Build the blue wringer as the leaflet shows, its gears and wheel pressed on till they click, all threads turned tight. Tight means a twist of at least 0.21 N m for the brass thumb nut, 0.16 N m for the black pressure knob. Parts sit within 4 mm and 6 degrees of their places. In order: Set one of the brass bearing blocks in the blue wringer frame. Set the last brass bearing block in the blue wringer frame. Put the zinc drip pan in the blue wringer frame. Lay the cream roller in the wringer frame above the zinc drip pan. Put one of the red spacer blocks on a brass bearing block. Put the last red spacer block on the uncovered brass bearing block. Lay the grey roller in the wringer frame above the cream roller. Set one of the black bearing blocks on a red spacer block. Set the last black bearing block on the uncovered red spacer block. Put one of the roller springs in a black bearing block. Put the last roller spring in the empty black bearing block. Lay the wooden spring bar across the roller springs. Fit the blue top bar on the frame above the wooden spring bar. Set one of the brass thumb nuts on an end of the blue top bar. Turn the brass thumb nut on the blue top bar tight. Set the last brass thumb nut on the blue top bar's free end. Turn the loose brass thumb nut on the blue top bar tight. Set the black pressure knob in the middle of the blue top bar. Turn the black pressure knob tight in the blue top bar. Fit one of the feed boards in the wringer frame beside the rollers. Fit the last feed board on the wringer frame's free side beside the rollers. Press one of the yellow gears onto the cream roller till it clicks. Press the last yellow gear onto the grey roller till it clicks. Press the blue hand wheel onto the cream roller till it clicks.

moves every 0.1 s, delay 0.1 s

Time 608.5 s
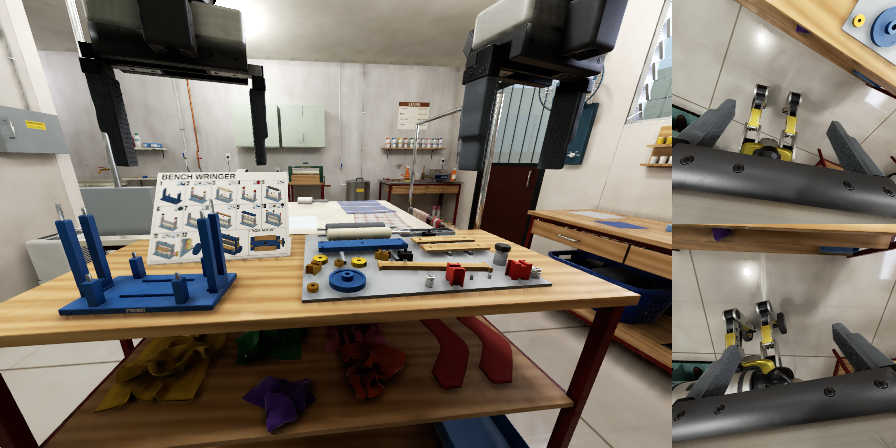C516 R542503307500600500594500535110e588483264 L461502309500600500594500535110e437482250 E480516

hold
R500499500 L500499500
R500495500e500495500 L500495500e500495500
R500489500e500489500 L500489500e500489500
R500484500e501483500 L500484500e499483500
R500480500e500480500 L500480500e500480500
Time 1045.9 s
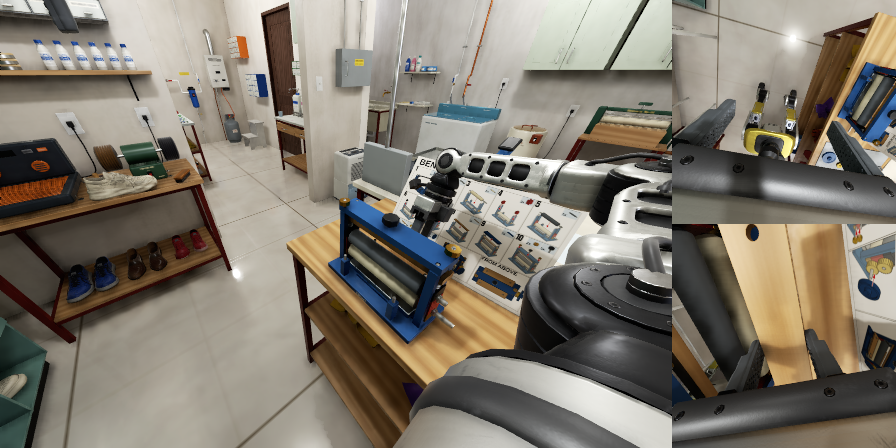C534 R549597364472594479575535556050e596534310 L436495293500600500577500564110e436472228 E460534

hold
hold
hold
hold
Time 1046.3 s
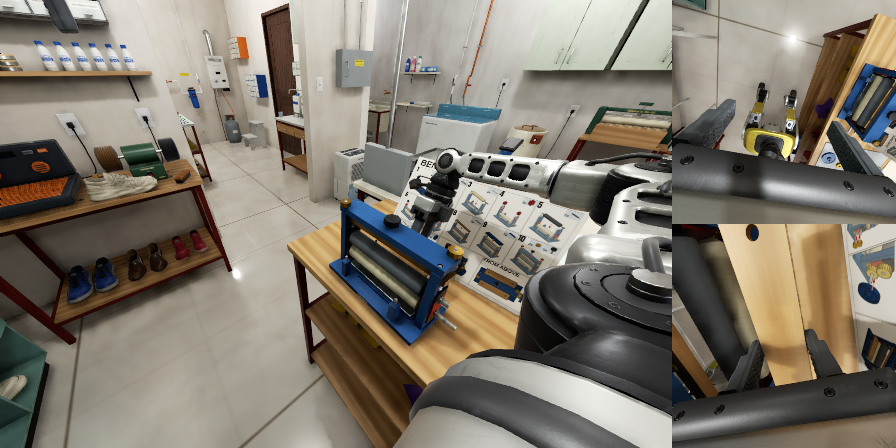C534 R549597364471594479575535556050e595534311 L436495293500600500577500564110e436472229 E460534

R496504495
R492509490499500501500
R489512487498499502500
R488512487
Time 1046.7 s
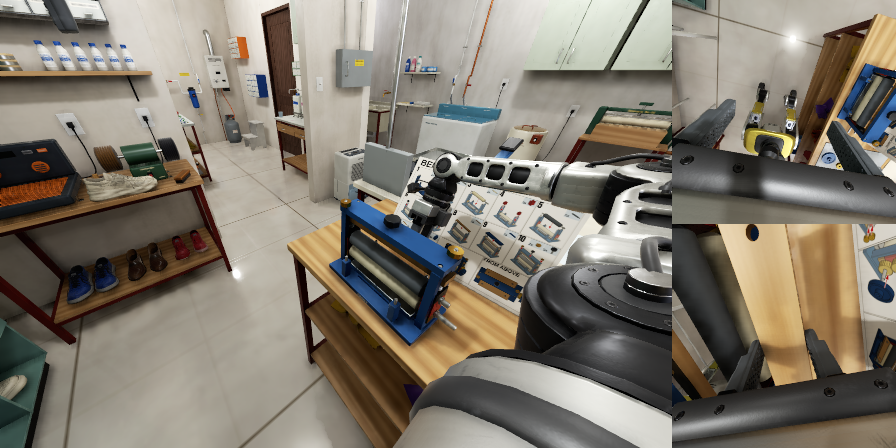C534 R547599361471593478575536556050e596534310 L436495293500600500577500564110e436472229 E460534

R489509489499499501500
R492505491
R493502493
R493501495
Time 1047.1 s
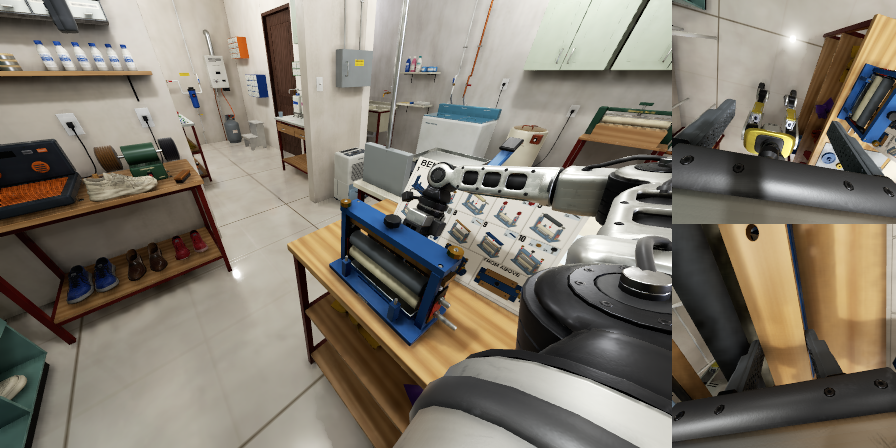C534 R543602356470592476573538556050e596534310 L435495293500600500577500564110e436472229 E460534

R495500497
hold
hold
hold
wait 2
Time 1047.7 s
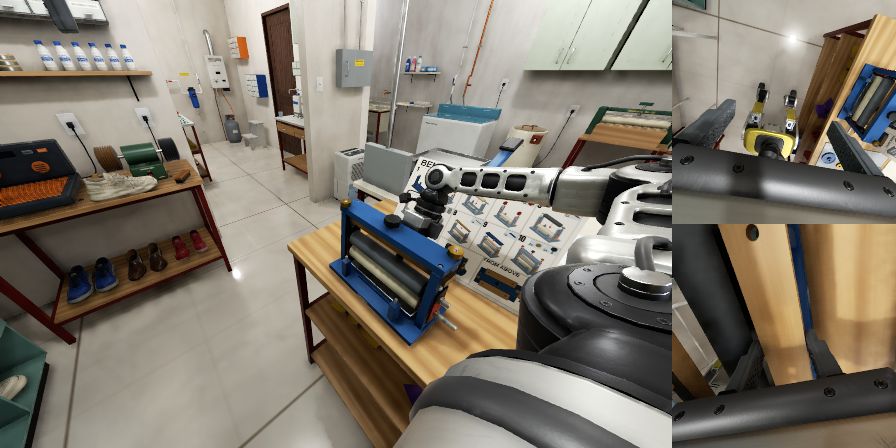C534 R541603355470592477573538556050e596534310 L435495293500600500577500564110e436472229 E460534

R501500500
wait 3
R500501500
R500502500500501499500
R500504500501501498500
R499504499502500498500
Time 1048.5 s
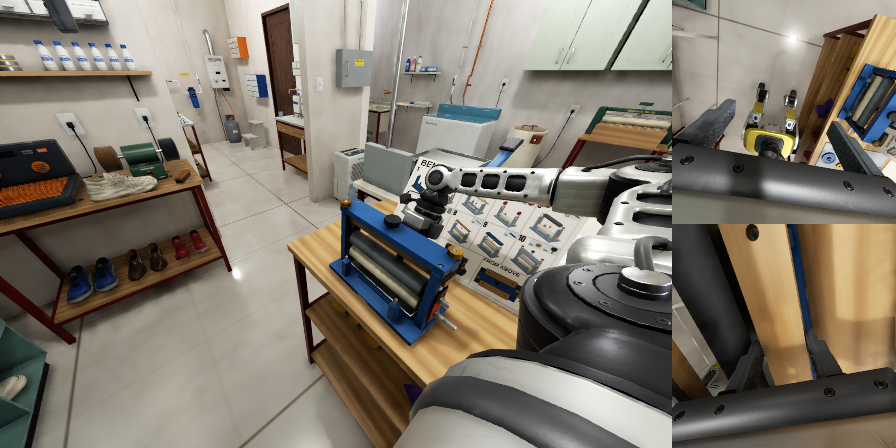C534 R542603355470593477574537555050e596534310 L435495293500600500577500564110e436472229 E460534

R499505499501500498500
R500505500501500498500
R500505500501500498500
R501505500501500498500
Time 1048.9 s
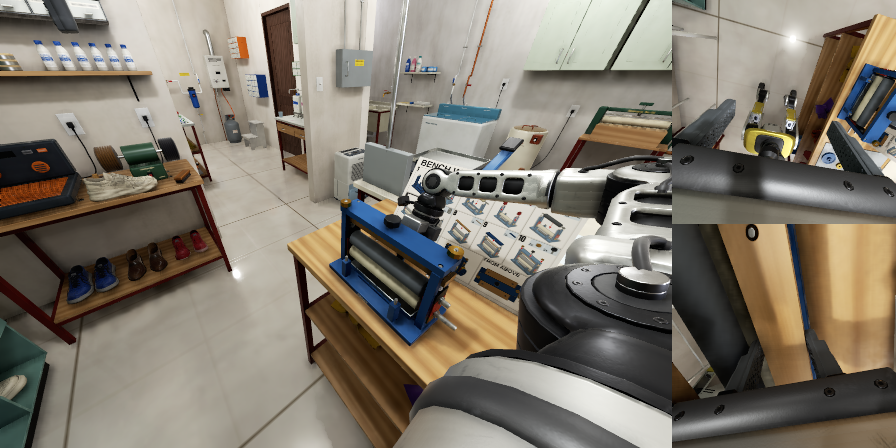C534 R541605355473594479575534557050e596534310 L435495293500600500577500564110e436472229 E460534

R501504500501500498500
hold
hold
hold
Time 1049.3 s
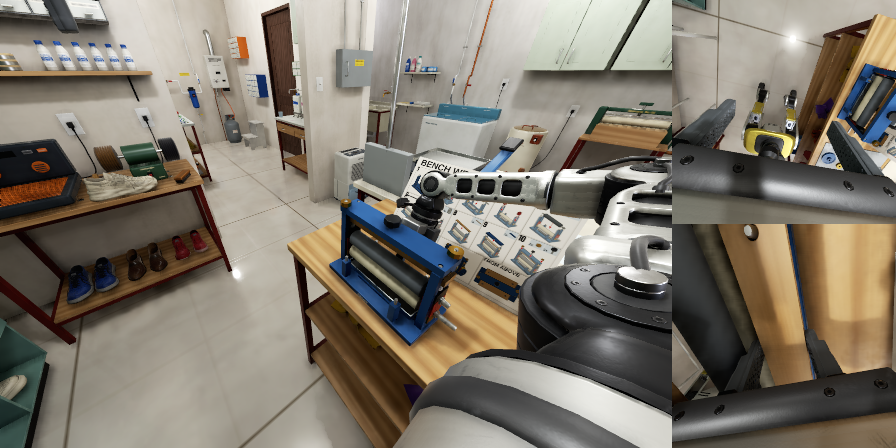C534 R541607355475595480575532557050e596534310 L435495293500600500577500564110e436472229 E460534

R500501500500501500510
R500501500500501500506
R500500500
hold
R501496501
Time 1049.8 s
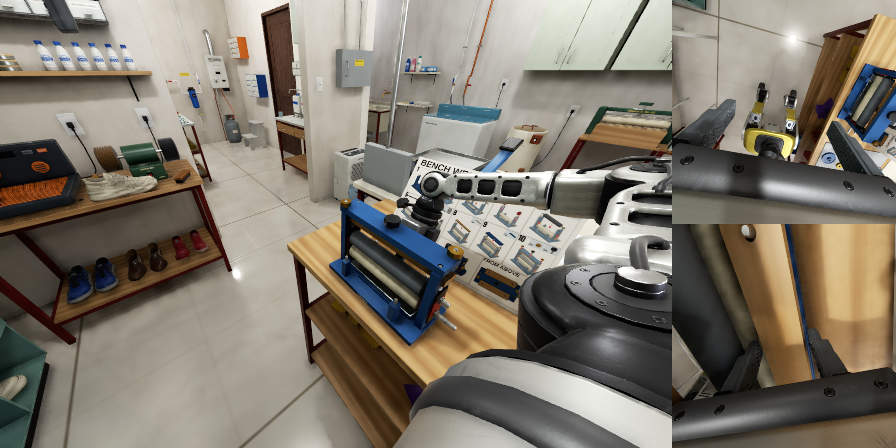C534 R541607355475595480576532557056e596534310 L435495293500600500577500564110e436472229 E460534

R503491503
R506487506
R508485507
R511483509
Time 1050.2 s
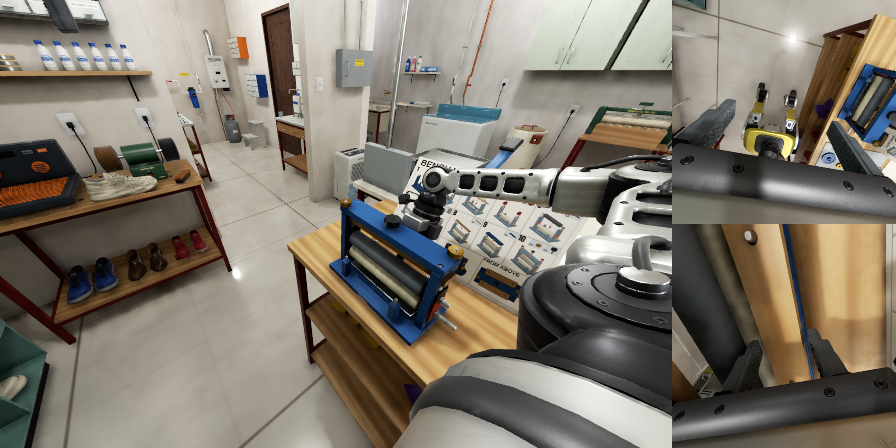C534 R543604356475595480576532557056e596534310 L435495293500600500577500564110e436472229 E460534

R515480512
R517476513
R515470511
R511462508
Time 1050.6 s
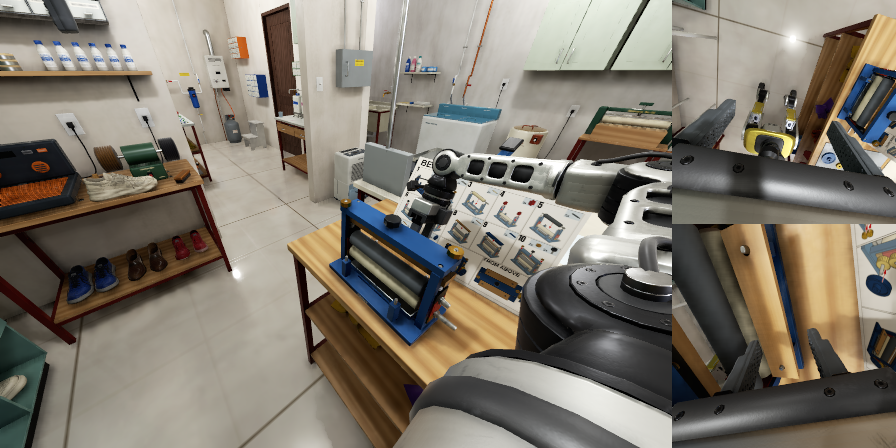C534 R549595361475595480576532557056e597533309 L435495293500600500577500564110e436472229 E460534

R506453505
R503450503
R503452502500500500500
R502460501
